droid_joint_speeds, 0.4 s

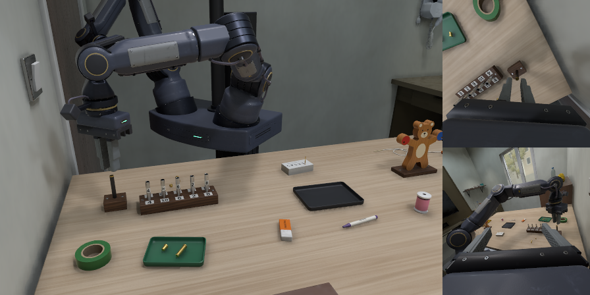R joints 7 3 -3 128 71 72 61, 353 -70 313, 18 98 -10, 95 -20 -22, 110. L joints 13 60 46 60 122 -84 40, 615 167 111, 0 0 -100, 18 -98 0, 18. Torso joints 517. Camera 1034 776 426, -75 -54 -37, -58 81 -2

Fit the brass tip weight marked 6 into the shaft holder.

[0.00, 0.00, 0.00, 0.00, 0.00, 0.00, 0.00, 0.00, 0.02, 0.05, -0.02, 0.04, -0.03, 0.07, 0.03, 0.84, 0.000]
